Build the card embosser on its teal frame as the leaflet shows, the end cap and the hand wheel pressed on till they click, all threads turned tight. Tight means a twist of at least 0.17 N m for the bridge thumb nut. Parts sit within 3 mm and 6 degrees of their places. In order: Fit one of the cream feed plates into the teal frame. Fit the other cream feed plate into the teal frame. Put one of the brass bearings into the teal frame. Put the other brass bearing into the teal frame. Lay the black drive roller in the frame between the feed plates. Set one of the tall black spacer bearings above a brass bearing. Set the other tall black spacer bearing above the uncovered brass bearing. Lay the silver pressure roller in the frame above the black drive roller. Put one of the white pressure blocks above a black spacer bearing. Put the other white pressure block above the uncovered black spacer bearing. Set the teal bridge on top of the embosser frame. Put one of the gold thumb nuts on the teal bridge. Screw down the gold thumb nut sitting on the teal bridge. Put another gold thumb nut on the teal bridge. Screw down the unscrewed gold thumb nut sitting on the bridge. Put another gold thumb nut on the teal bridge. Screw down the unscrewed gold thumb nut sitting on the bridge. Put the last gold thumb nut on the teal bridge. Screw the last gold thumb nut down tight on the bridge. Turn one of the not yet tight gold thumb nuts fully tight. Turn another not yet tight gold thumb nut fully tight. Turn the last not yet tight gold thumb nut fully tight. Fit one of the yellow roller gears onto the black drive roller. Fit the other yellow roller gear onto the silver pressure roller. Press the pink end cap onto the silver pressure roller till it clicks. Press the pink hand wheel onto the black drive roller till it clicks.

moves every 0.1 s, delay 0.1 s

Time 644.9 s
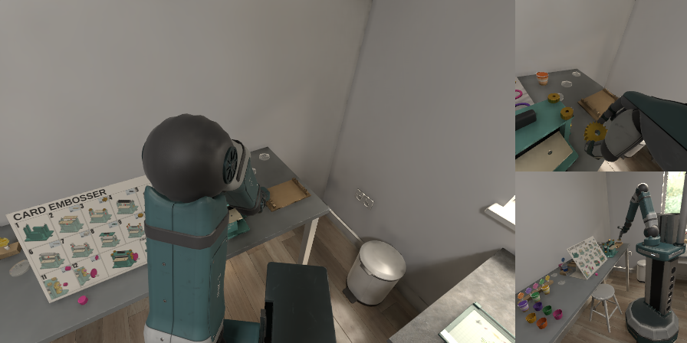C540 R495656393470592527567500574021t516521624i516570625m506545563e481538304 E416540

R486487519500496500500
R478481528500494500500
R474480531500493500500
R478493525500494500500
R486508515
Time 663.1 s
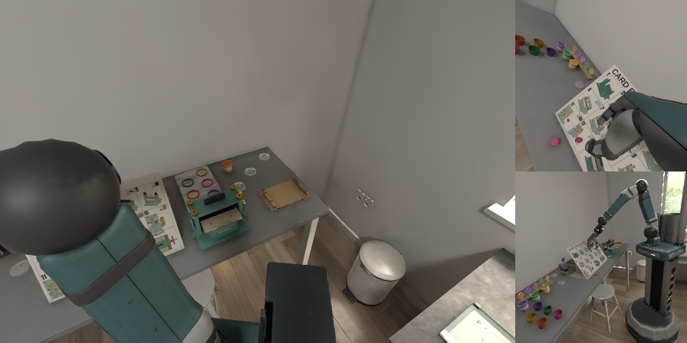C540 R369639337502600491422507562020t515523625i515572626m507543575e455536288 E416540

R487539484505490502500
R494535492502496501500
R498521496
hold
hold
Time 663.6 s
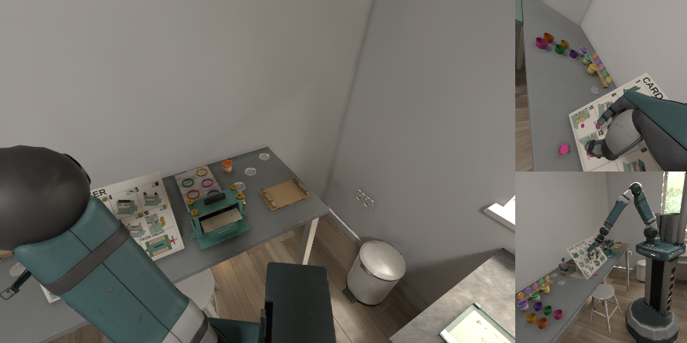C540 R363656331500600500412500547020t515523625i515572626m507543575e444540291 E416540

hold
hold
hold
hold
R501510500
R501521500
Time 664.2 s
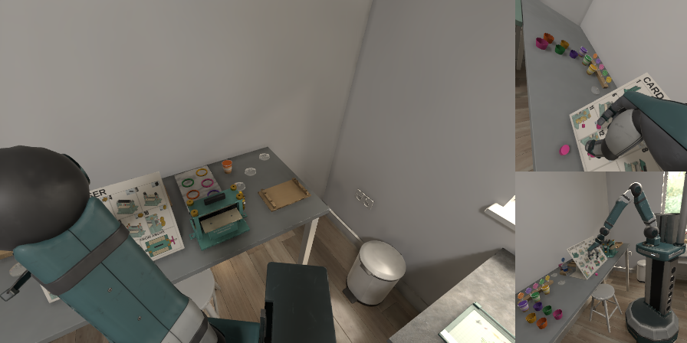C540 R363657331500600500412500548020t515523625i515572626m507543575e443540292 E416540

R501529500
R501532500
R502533499
R502534499
R502534499
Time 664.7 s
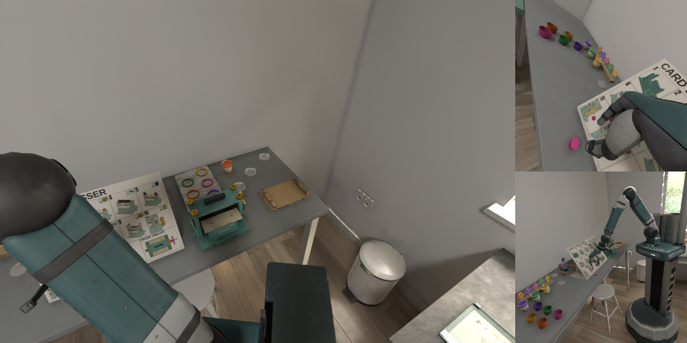C540 R364674330500600500412500548020t515523625i515572626m507543575e433547297 E416540

R501532499
R501525500
R501517500
R501509500
hold
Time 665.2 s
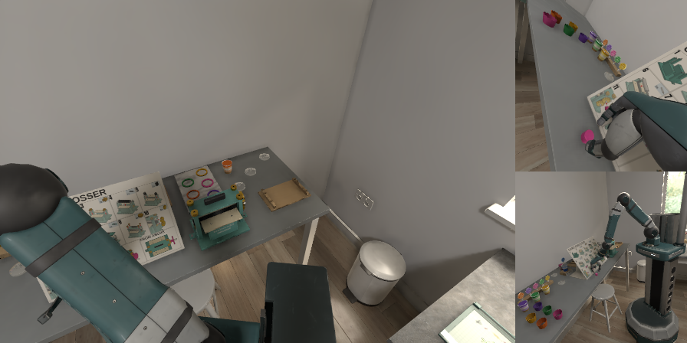C540 R364685330500600500412500548020t515523625i515572626m507543575e426553301 E416540

hold
hold
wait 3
R500508500
R500515500
R500517500
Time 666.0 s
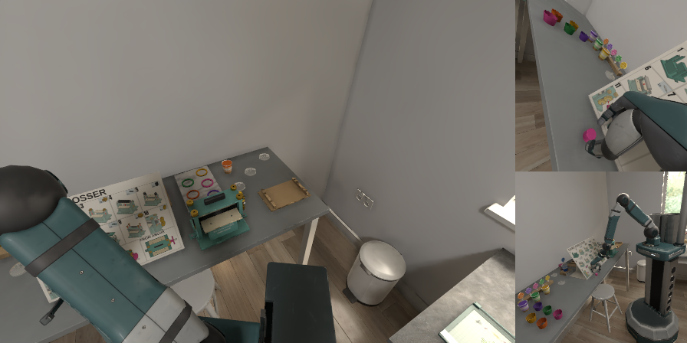C540 R364688330500600500412500548020t515523625i515572626m507543575e424554302 E416540

R500514501
R500508500
R500503500
hold
hold
Rt500506500i500494500
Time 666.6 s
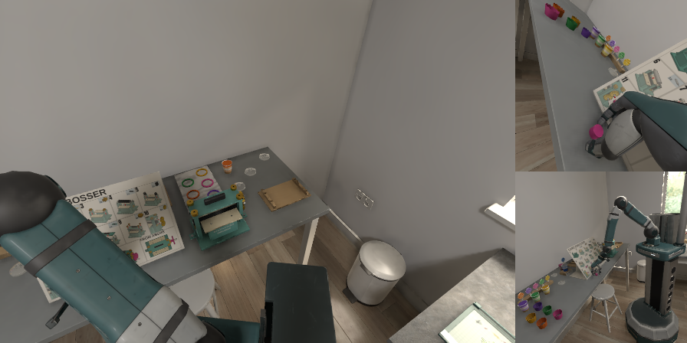C540 R364693330500600500412500548020t515523625i515572626m507543575e420558304 E416540

hold
Rt500506500i500494500
Rt500505500i500494500
Rt500505500i500494500
Rt500502500
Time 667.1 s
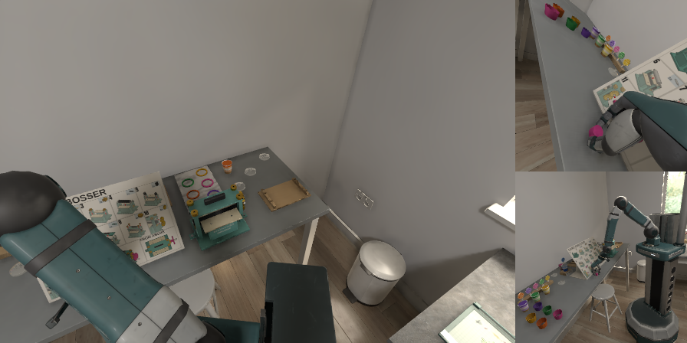C540 R364693330500600500412500548009t515530625i515564626m507543575e421558304 E416540

Rt500506498i501493498m500500499
Rt501512496i502488496m500500497
Rt501517494i502484494
Rt502516495m500500497
Rt502516495i503484495m500500497
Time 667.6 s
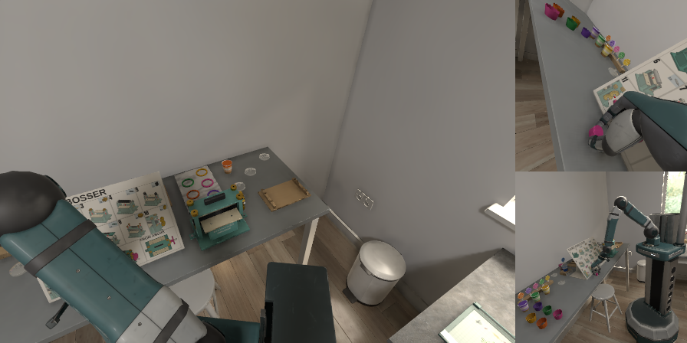C540 R365693330500600500412500548006t515531624i515562625m507544572e421558304 E416540

Rm500500497
Rm500500497
R500498500
R500490500m500500497
R500481500
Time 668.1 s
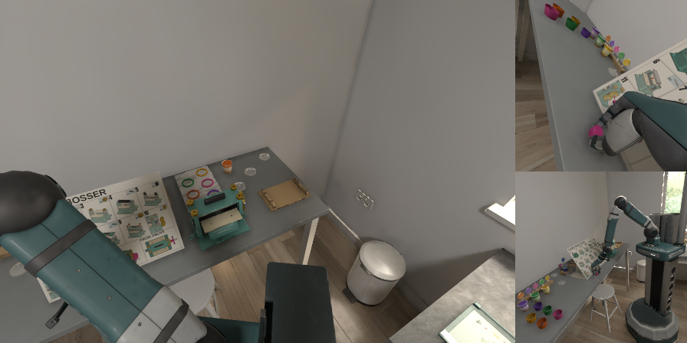C540 R365691330500600500412500548006t514531624i517562626m507544567e422557303 E416540

R500476500t503516495m500500497
R500475500
R500475500m500501497
R500475500
R500474500
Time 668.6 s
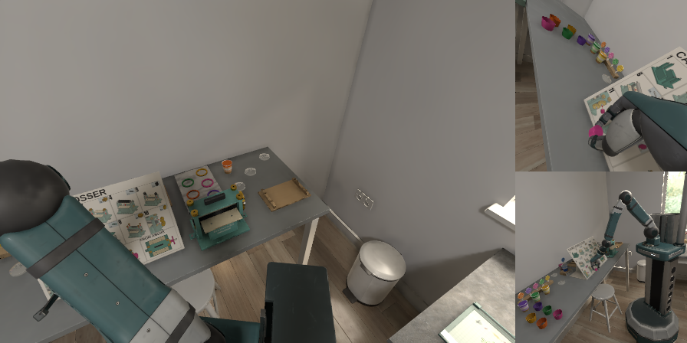C540 R364679330500600500412500548006t515532624i517562626m507544564e428550300 E416540

R500474500
R500475500
R500475500
R500474500
R500474500t504516495
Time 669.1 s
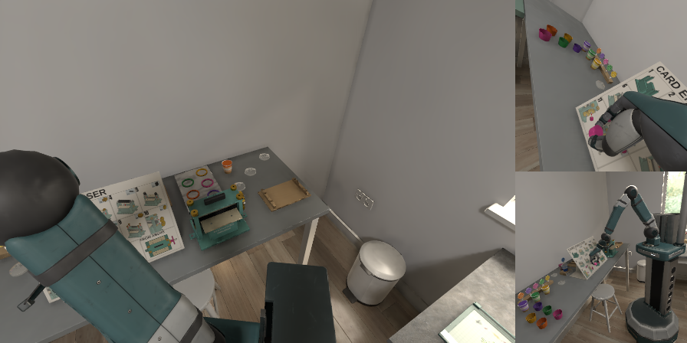C540 R365666330500600500412500548006t515532624i517562626m507545563e438544295 E416540

R500475500
R499475500
R500475501
R502475502
R504475504500501500500
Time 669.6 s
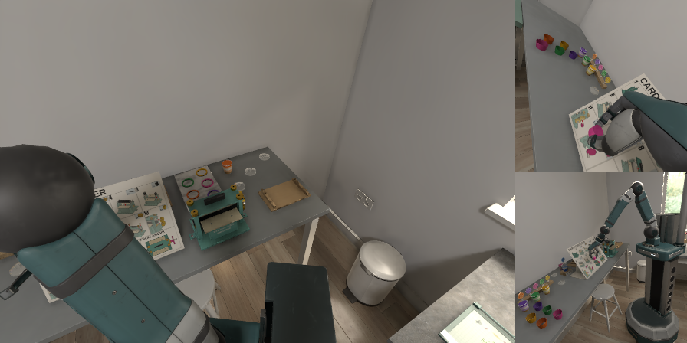C540 R365652331500600500412500548006t516531624i517562626m507545563e447539290 E416540

R506476507500502500500
R509479509500503500500
R512482511500504500500
R515485514500505500500
R517488516500505500500
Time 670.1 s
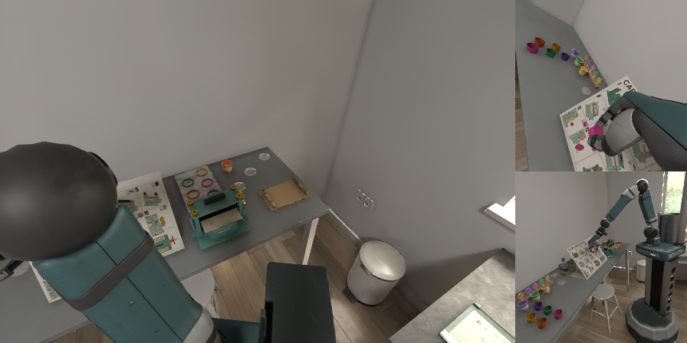C540 R369641335500600500415500552006t516531624i517562626m507545563e455536286 E416540

R518492517500505499500
R519495517500506499500
R520497517500506500500
R521499516500506500500
R522500516500506500500
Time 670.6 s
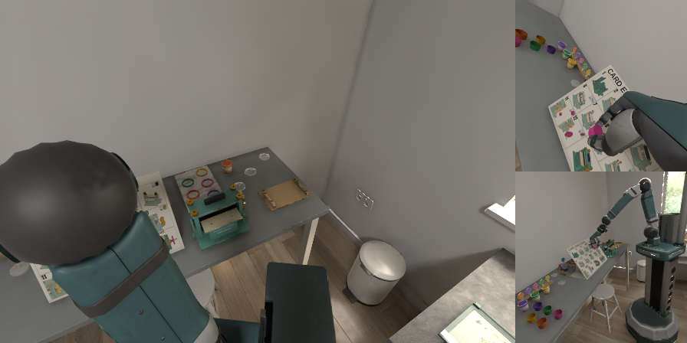C540 R380638344500600500421500562006t516531624i517562626m507545563e462534285 E416540

R522500516500506500500
R523500515500506500500
R523500515500506500500
R523500514500506500500
R523500514500506499500
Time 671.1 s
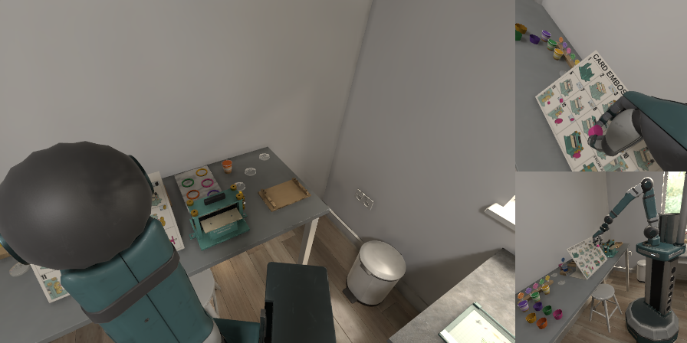C540 R390638350500600500428500570006t516531624i517562626m507545563e465534283 E416540

R524500513500506499500
R524500512500506500500
R525500512500507500500
R525500511500507500500
R525500510500506500500
